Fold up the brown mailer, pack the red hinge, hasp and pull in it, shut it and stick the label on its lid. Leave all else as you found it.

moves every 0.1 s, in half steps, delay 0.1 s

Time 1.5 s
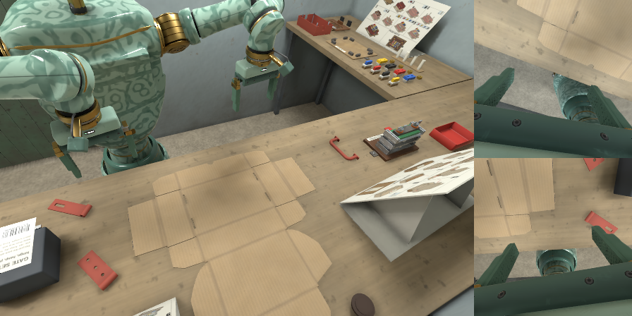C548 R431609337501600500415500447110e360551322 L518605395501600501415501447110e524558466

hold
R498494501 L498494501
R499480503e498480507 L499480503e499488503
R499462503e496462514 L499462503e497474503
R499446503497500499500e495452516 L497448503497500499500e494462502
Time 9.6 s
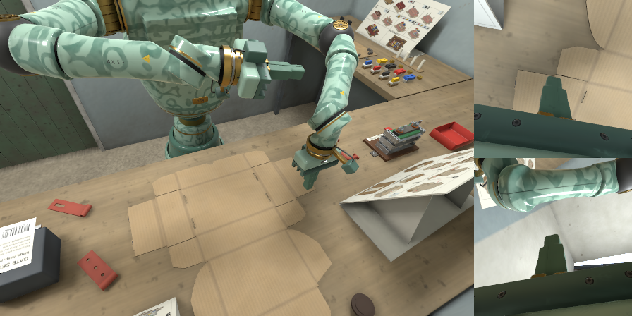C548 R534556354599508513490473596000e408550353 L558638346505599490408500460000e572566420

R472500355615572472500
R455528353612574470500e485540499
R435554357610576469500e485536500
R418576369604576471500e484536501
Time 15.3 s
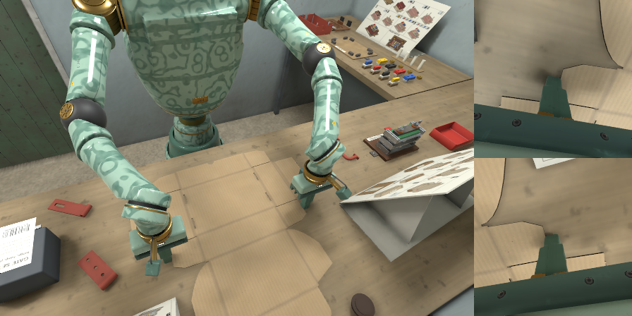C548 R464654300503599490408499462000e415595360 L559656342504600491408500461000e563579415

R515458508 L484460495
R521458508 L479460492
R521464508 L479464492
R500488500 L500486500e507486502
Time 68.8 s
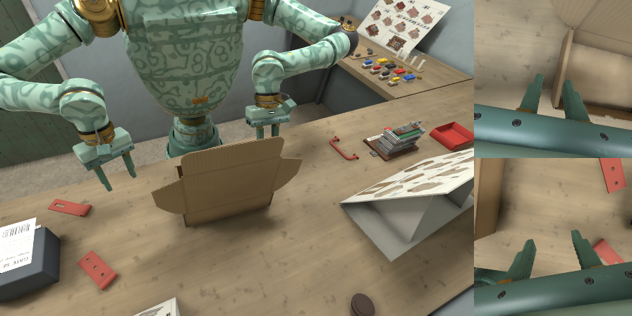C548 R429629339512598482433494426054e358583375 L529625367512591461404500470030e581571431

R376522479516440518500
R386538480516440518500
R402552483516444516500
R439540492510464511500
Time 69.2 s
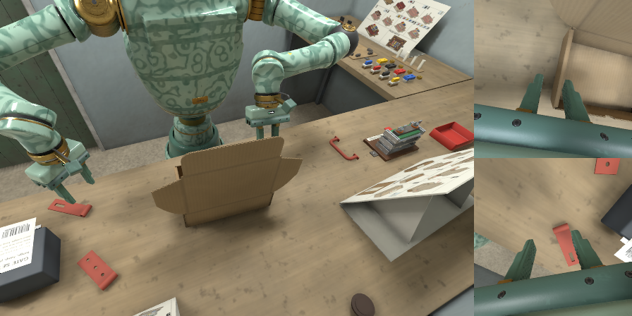C548 R404635334504600497470498405054e349576383 L529625367512591461404500470030e581571431

hold
R498500501
hold
R502508499
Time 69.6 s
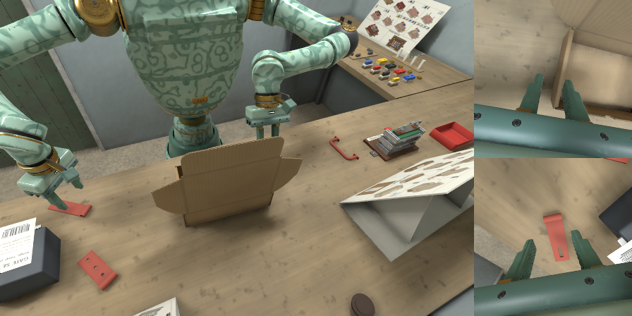C548 R399638333500600500480500402054e348576384 L529625367512591461404500470030e581571431

R509540495
R515572493499502503500
R513576496
R506560498
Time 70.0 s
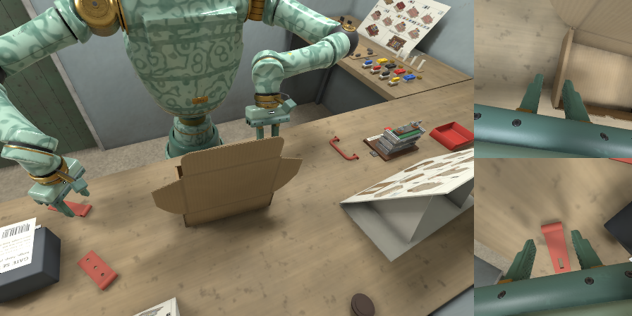C548 R401648332499600500479500402054e350580383 L529625367512591461404500470030e581571431

R502538499
R501522502499500498460
R500510500499500498460
R501508502500500500460
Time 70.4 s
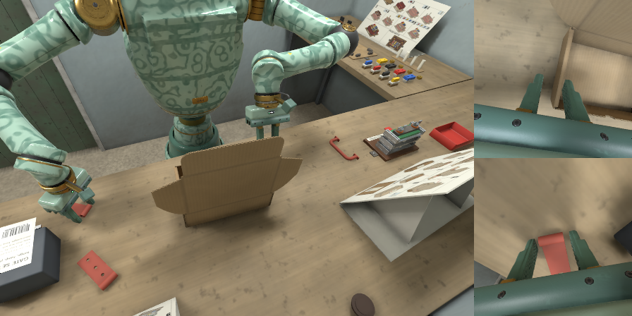C548 R401655332500600499479499402035e352584382 L529625368512591461404500470030e581571431

R500508500501500502490
R501508502500500500490
R501508502500500500490
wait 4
R523466501500510500500
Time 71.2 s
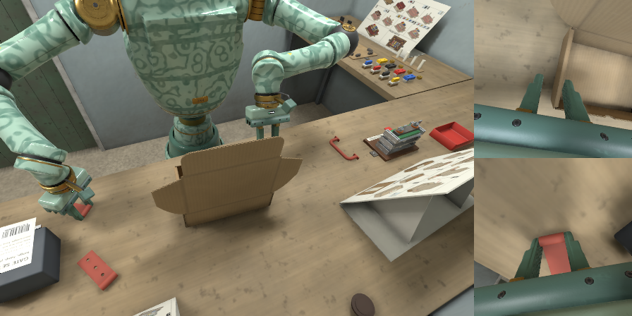C548 R401655332500600499479499402034e352584383 L529625368512591461404500470030e581571431

R551426501497524499500
R583414503495534497500
R606430510496540495500
R618444515496544495500
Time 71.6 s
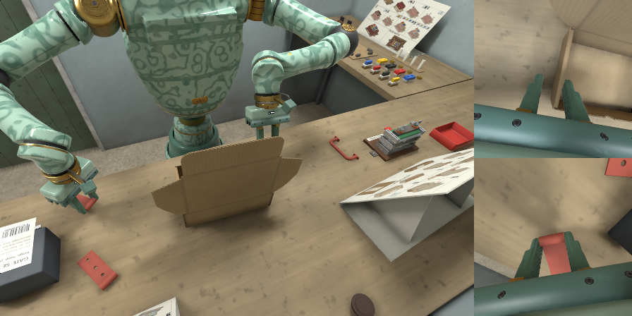C548 R410644333501600497465498406034e354583379 L529625367512591461404500470030e581571431

R621452518496544495500
R622456520494544496500
R621458518494544496500e586510447
R624462513496544493500e595506449
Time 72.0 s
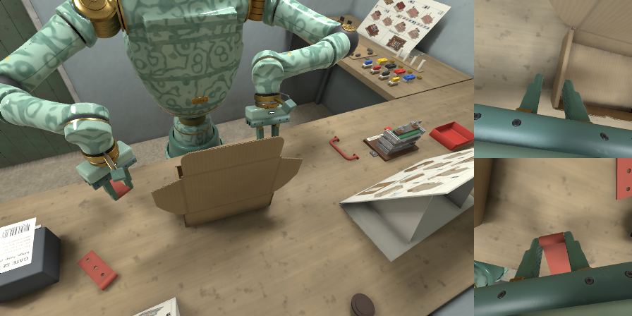C548 R435634336503600494438497422034e368586369 L529625367512591461404500470030e581571431

R624466506496544493500e602498452
R625470502494544496500e610490456
R625476498494544496500
R626486493494544494500
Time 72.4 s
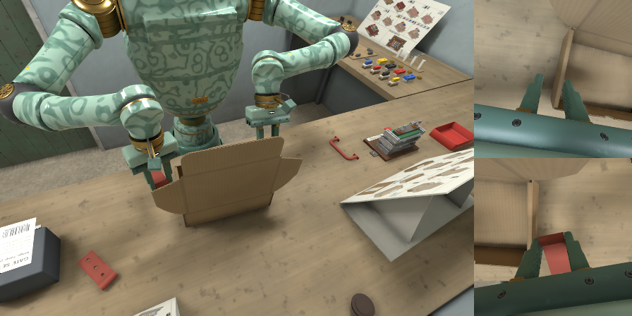C548 R461627338504599489416497445034e389586359 L529625367512591461404500470030e581571431

R618494487494542494500
R575498491496528495500
R528498497
hold
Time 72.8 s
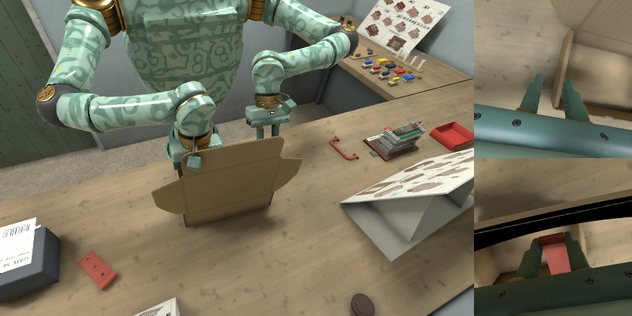C548 R483625336503599485405498470034e411583355 L530625367512591461404500470030e581571431

hold
hold
hold
R499536503
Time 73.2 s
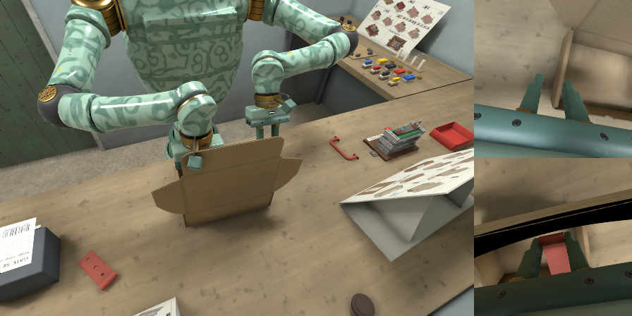C548 R484625336504599485404500471034e411583355 L529625367512591461404500470030e581571431

R500570506502500499500e500552519
R500588506
R501586504
R501580502
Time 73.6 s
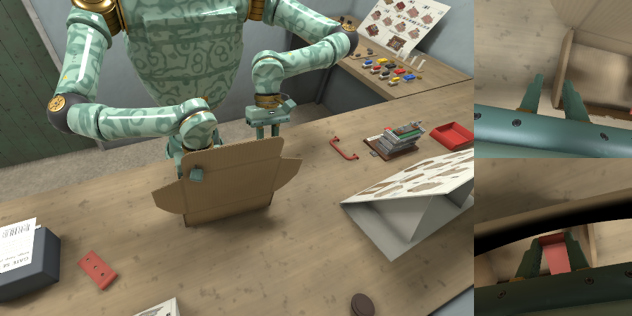C548 R484637337504599486404500471034e411591358 L529625367512591461404500470030e581571431

R501566502
R498548501
R498530501
R501518502
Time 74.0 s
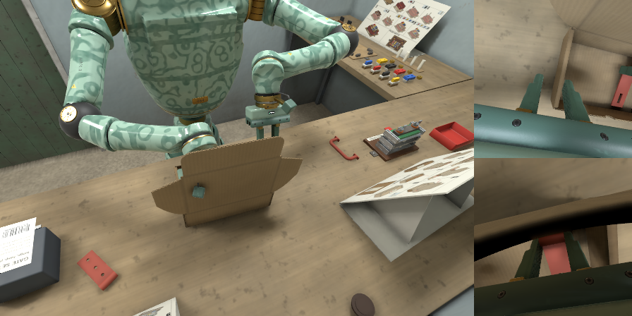C548 R484651337504599485404500471034e411599362 L529625367512591461404500470030e581571431

R500512500498500501513
hold
hold
hold
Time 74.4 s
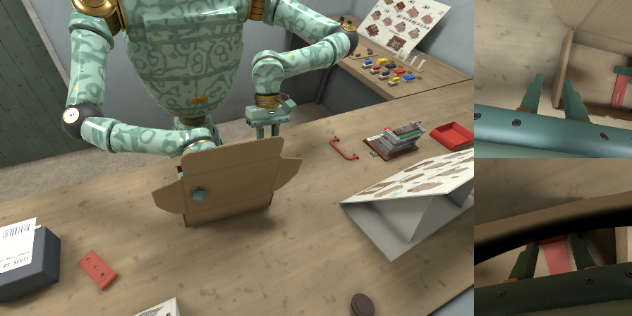C548 R483654337504599485404499471046e412600363 L529625367512591461404500470030e581571431

hold
hold
R500448500
R498400501
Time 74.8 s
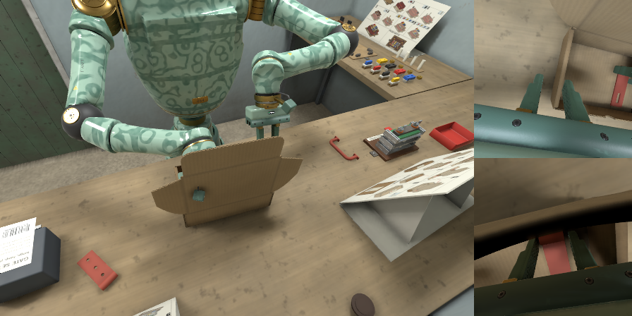C548 R483653337504599485404499471046e412600363 L529625367512591461404500470030e581571431

R484384501499496498500
R461404504500490500503
R423444504500482500500
R392484499500474500506
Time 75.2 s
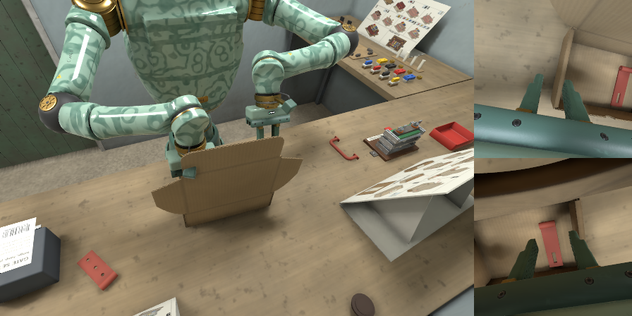C548 R478632337506599484406500466049e407590358 L529625367512591461404500470030e581571431

R375504490500472500500
R376504479500472500505e384504537
R384502460500472500500
R394500437499470498500
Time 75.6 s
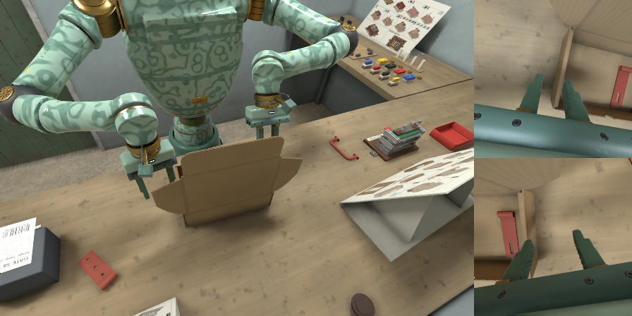C548 R454632334509598485414500449058e383589362 L529625367512591461404500470030e581571431

R408502416499470498500
R423506403497472499500
R437514394498472501500
R447520389498472501500
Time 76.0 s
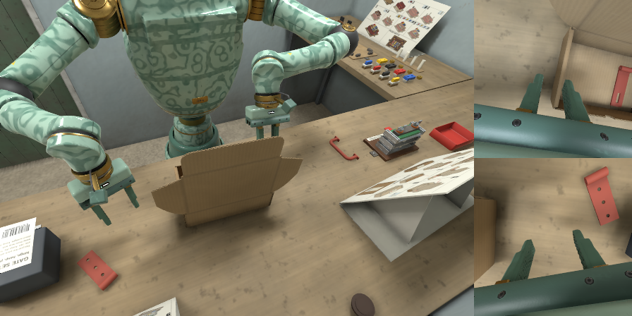C548 R436632316514598487427501432058e372588367 L529625367512591461404500470030e581571431

R459530387497472499500
R468534395496474499500
R483526434496482499500
R495510472
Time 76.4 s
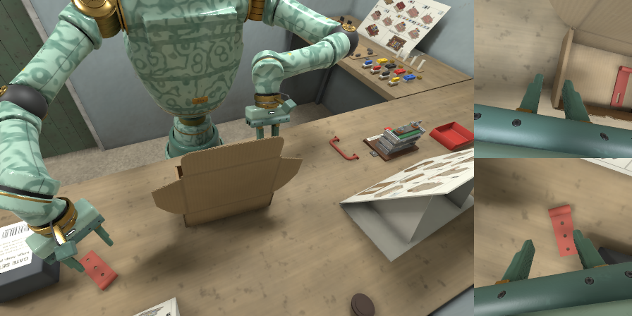C548 R427639294517598490442501419058e381589363 L529625367512591461404500470030e581571431

hold
hold
hold
hold
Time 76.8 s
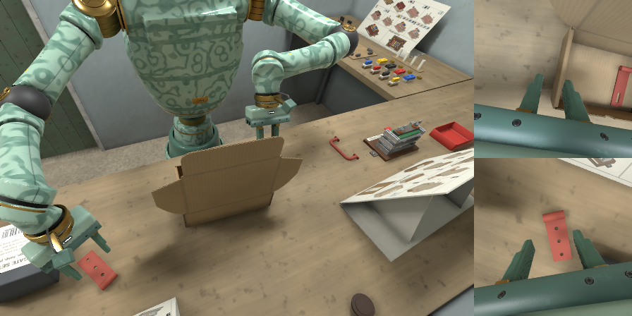C548 R427639293517598488443500418058e383590362 L529625367512591461404500470030e581571431

R512534486500502500500
R523566474498504501500
R524572476
R515556487
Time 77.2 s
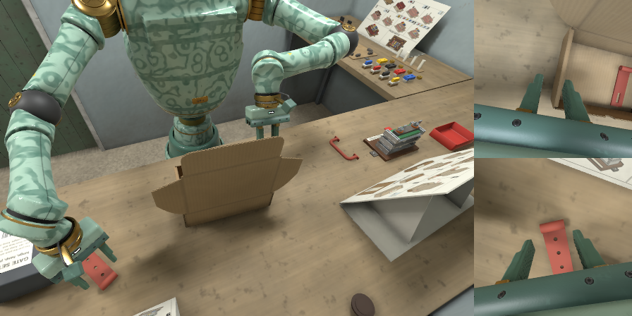C548 R430648289517598488441500419058e389592361 L529625367512591461404500470030e581571431

R507536496
R504522499500500500460
R502510499500500500460
R502506499500500500460
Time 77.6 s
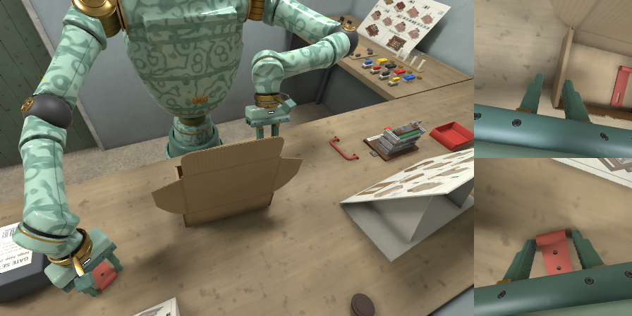C548 R431654288517598488441500419041e394594361 L529625367512591461404500470030e581571431

R501506502500500500490
R501506502500500500490
R501506502500500500490
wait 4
R502460514503506501500 L546508525503498501500
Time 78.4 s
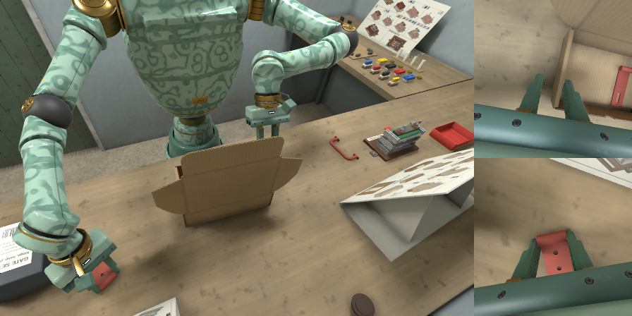C548 R431654288517598488441500419040e394594361 L529625368512591461404500470030e581571431

R502416533503514501500 L593514548508494504500
R504402566503522503500 L617514563508492504500
R504422597506524504500 L616512566509492503503
R503446613508526504500 L613512563509492503500
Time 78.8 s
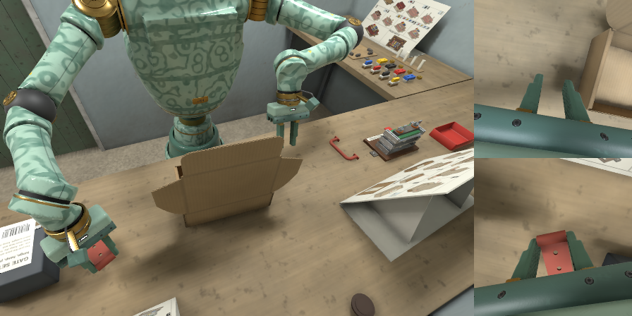C548 R432640298514598487432499426040e385592363 L548628377511593465406499467030e590572445

R504458618508526504500 L614512560509492503500
R506464624508526504500 L616512561509492503500
R507466626508526504500 L617512563509492503500
R504468625508526504500 L614514562509494503500
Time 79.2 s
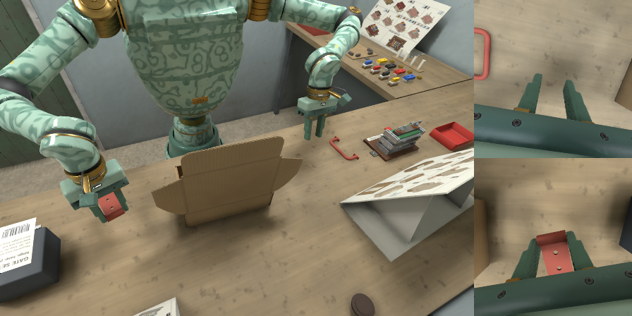C548 R433631322509599488420500440040e370587368 L571630391510596472408499462033e597570467

R504466625508526504500 L614520560509492503500
R504460623508526504500 L606536556509492503500
R504460612508524504500 L592548550509492501500
R502474573505516503500 L556536530
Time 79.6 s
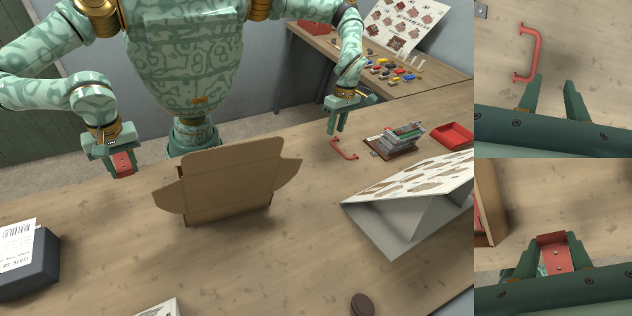C548 R434624347504599490410500456040e363581371 L594636403509598480410499457033e598568483

R501490529 L520514510
hold
L498498501500500500500
L500498500
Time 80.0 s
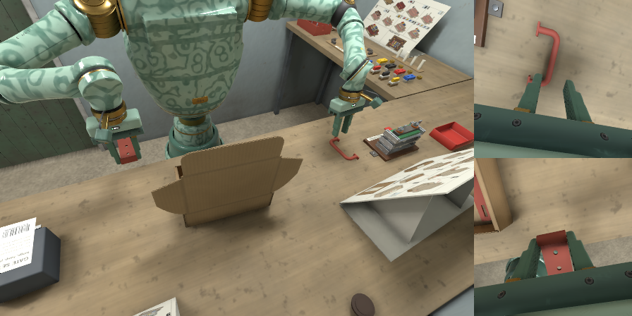C548 R434622353503600491408500460040e362578370 L598639406509598481410500456033e598568486

hold
hold
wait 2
L498498501
hold
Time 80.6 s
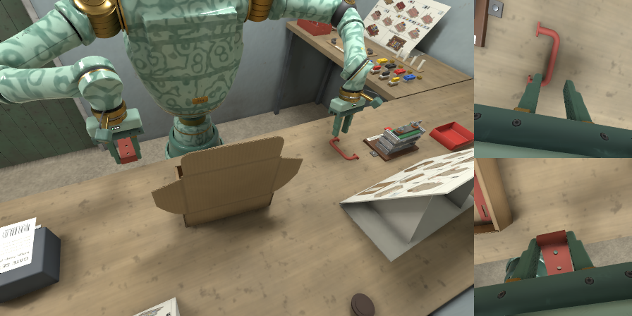C548 R434622353503600491408500460040e362578370 L599639406509598481410500456033e598568486

hold
hold
L511536488
L518570477
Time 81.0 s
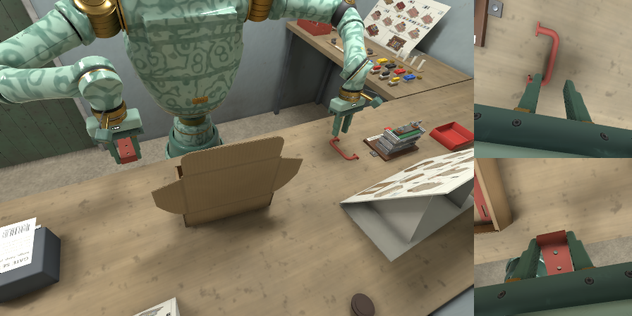C548 R434622353503600491408500460040e362578370 L599639406509598481410500456033e598568486

L515576476e499524463
L508556485
L504534492
L501522497499500498467
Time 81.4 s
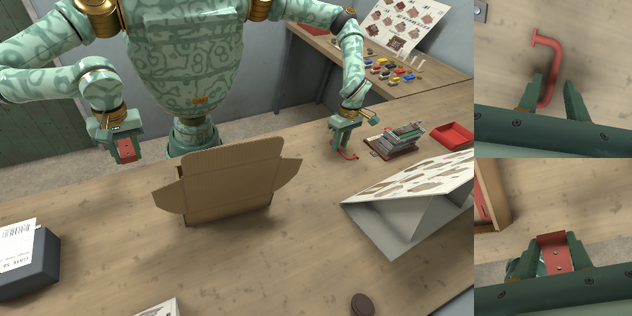C548 R434622353503600491408500460040e362578370 L601653402509598482410500456033e597573479

L501510497
hold
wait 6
L503500501
hold
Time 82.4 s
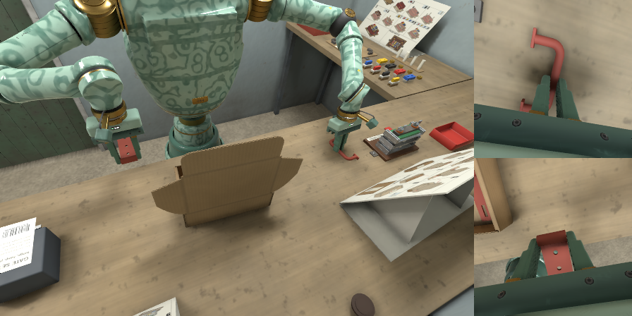C548 R434622353503600491408500460040e362578370 L602655401509598481410500456011e597574478

hold
hold
R550498492500504500500 L492456502503500501500
R601496482496506499500 L480414504
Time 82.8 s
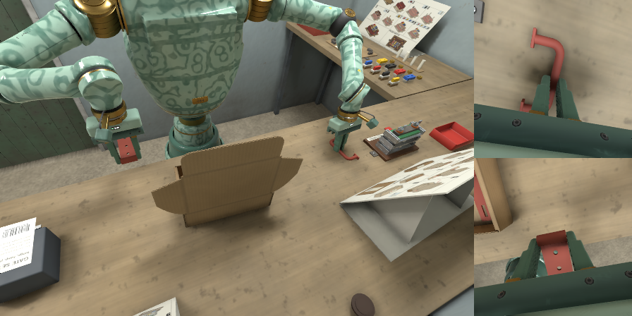C548 R434622353503600491408500460040e362578370 L602655401509598481410500456011e597574479

R629492477493506498500 L456404506505502503500
R630490479492506496500 L428420511508504504500
R628488480492506496500e624506460 L406436514508504504500
R627488478492506496500e626506472 L395448515508504504500
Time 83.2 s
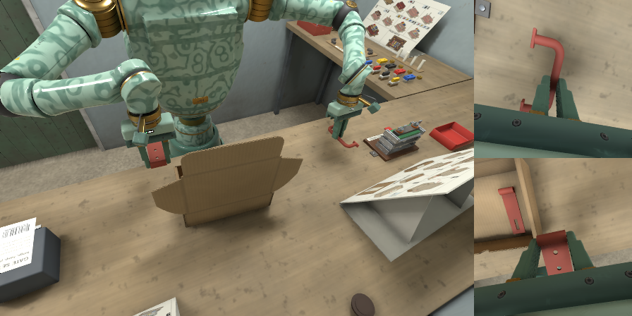C548 R457621349504599488406499465040e385581359 L593638403508598484410500457011e598569481

R628490480492506496500e625504483 L392456516508504504500
R628494480492506496500e622504494 L392456516508504504500
R620514480492506496500 L394452515509504503500
R604530483492504496500 L402452515509504503500
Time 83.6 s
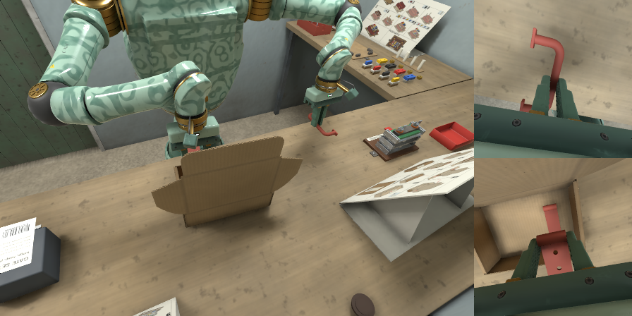C548 R484620345504599484405499469040e411581355 L572628405505599488409500459011e598567477

R564526490 L436468510
R527508498
hold
hold
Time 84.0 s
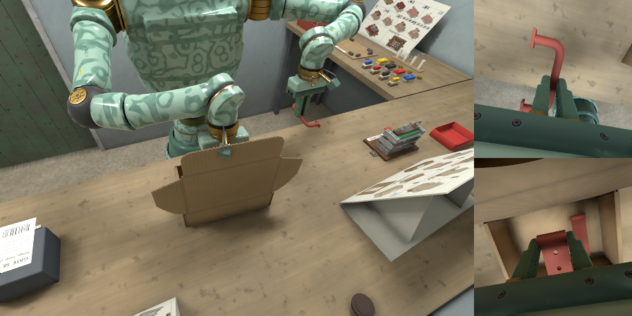C548 R498625342505598481404500471040e424585357 L559622407504600492408500460011e598564470

hold
R498500501500502500500
L498498501
L496498501
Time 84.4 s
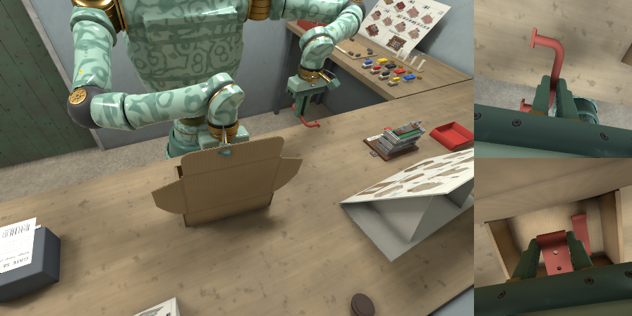C548 R498625343506598480404500472040e424585357 L559622407504600492408500460011e598564470

R500498500
hold
hold
hold
R503534501500498500500
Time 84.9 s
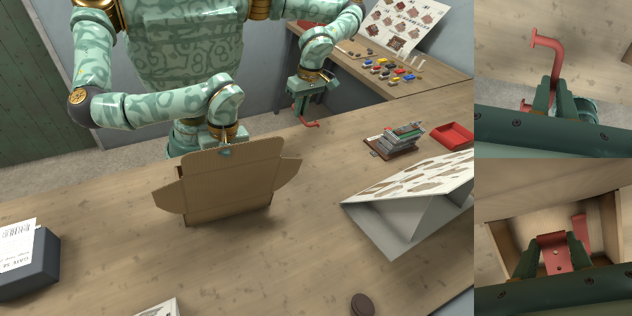C548 R498625342506598480404500472040e424585357 L558622407504600492408500460011e598564470

R503572503
R503592503499498498500
R501588502
R498578501
